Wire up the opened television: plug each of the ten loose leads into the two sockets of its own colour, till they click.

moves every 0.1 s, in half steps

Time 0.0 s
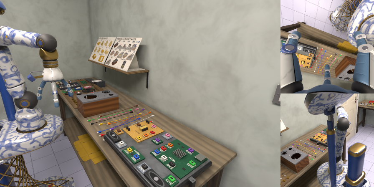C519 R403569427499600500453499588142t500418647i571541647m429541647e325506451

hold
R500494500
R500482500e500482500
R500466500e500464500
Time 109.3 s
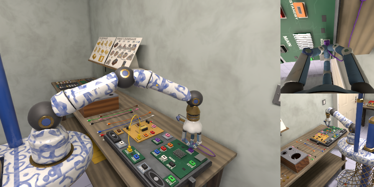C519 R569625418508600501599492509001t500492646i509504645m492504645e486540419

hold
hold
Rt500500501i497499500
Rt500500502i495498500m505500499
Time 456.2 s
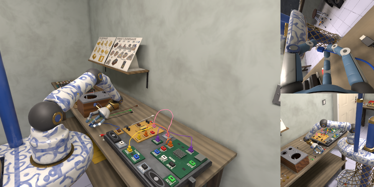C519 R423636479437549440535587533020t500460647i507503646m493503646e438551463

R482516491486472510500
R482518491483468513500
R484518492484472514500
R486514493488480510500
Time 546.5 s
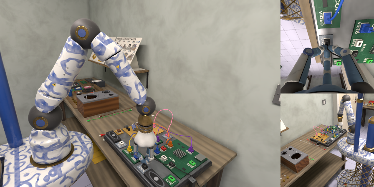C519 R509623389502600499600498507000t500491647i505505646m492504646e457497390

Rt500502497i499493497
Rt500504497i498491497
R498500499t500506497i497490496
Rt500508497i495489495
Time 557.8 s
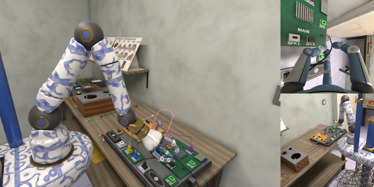C519 R536615386574566490520463409011t500491647i521512647m493504646e459498392

R512488496
R524476494499500497500
R534470493498502493500
R541468492498502493500
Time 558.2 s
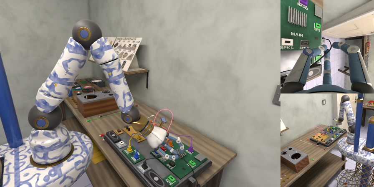C519 R542610384576564488518462410011t500491647i522512647m493504646e458498392

R553466489499502491500
R560464488499502491500
R566468488
R569474487499500497500
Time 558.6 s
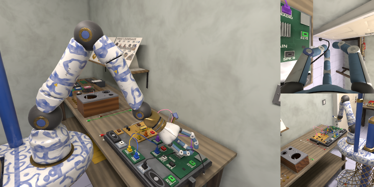C519 R556603382579560487516460410011t500491647i522512647m493503646e459498392

R564484487
R557490491
R548494492
R541498493
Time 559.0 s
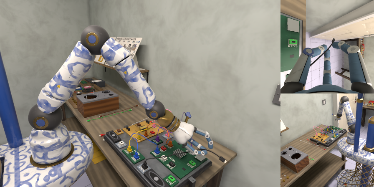C519 R567601380579560487516460410011t500491647i522512647m493503646e464502391

R532500495
R523500496501500498500
hold
hold
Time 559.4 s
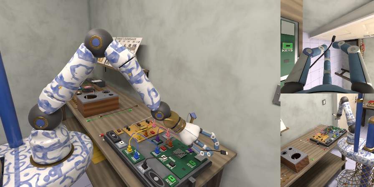C519 R572602379579560487516460410011t500491647i522512647m493504646e467504391

hold
hold
hold
hold
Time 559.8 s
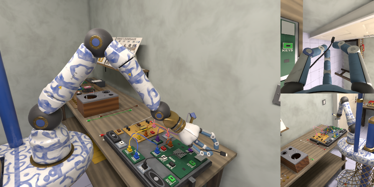C519 R572601379579560487516460410011t500491647i522512647m493504646e467504391

hold
Ri493496500
hold
Ri494497500
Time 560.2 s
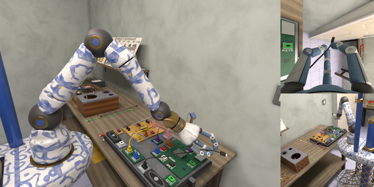C519 R572601379579560487516460410007t500491647i517509647m493504646e467504391

hold
hold
hold
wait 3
R516500497
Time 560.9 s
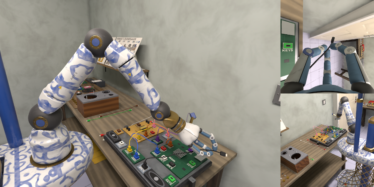C519 R572601379579560487516460410006t500491647i515509647m493504646e467504391

R530500494500498500500
R534500493
R530498494500498500500
R522498497500498500500
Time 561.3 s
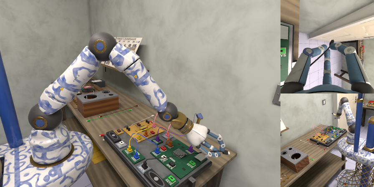C519 R578601378579560488517460410006t500491647i515508647m493504646e471507390

R516500497
R510498497i502501500
R503498499i504502501
R493498502i506504502
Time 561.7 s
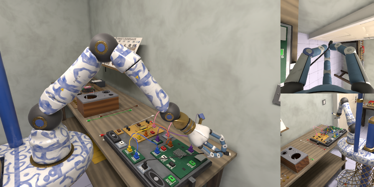C519 R580602378579560489517460410005t500491647i514508646m493503646e472508389

R486500503i507504503
R489500502
Ri499499500
Ri497498499
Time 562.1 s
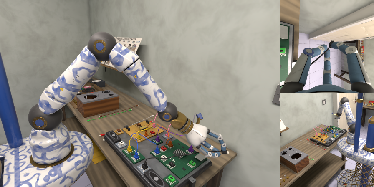C519 R578601378579560489517460410009t500491647i518511648m493504646e471507389

hold
Ri497498499
hold
hold
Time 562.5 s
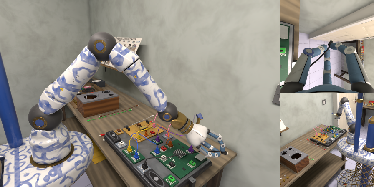C519 R578601378579560489517460410006t500491647i516509647m493504646e471507389

Ri496498500
hold
Ri496498500
Ri496498500
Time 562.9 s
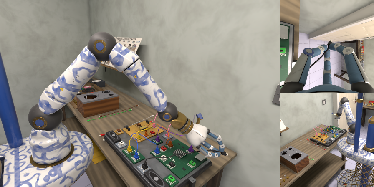C519 R578601378579560489517460410004t500491647i512507647m493504646e471507389

Ri496497500
Ri495497499
Ri496498499
hold
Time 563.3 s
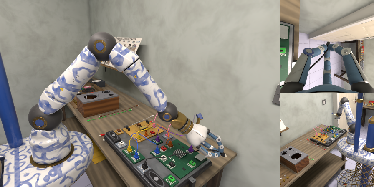C519 R578601378579560489517460410002t500491647i509505647m493504646e471507389

hold
hold
hold
R482500504499498502500
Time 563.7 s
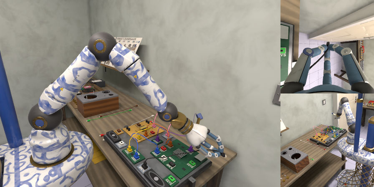C519 R578602378579560489517460410002t500491647i509505647m493504646e471507389

R463500508496496505500
R451496512488488515500
R448496515481480529500
R450496516475472540500
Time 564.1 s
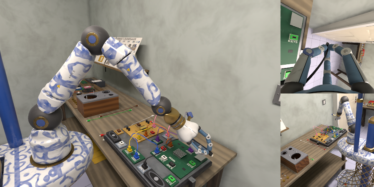C519 R568601380573568490530455416001t500491647i509505647m493504646e464502392

R453494519471464545500
R455492520475458546500
R455492520477456547500
R455494518478454548500
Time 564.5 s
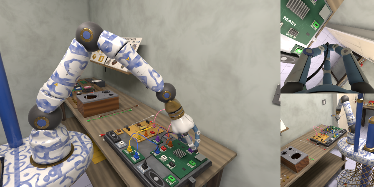C519 R556601385546589494572459444001t500491647i509505647m493504646e460499393

R455494520483452547500
R456498520490450545500
R456504520493450544500
R459514519495452543500
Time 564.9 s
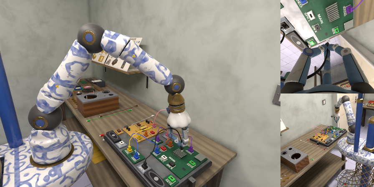C519 R545601390517599497596483478001t500491647i509505647m493504646e462500390

R464528517499456538500
R474542514503470527500
R484552509503484514500
R492548505
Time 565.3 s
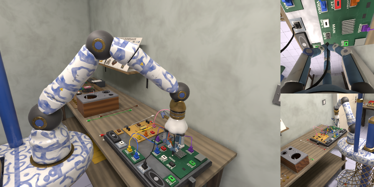C519 R540611392500600500600500498001t500491647i509505647m493504646e469505389

R497536503499498502500
R500518500
hold
hold
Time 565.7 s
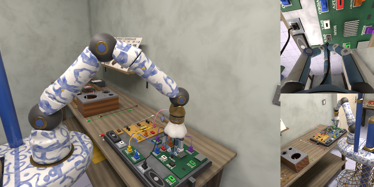C519 R539614392500600500600500498001t500491647i509505647m493504646e471507389

hold
hold
R499502502500482500500
R499504504500464500500
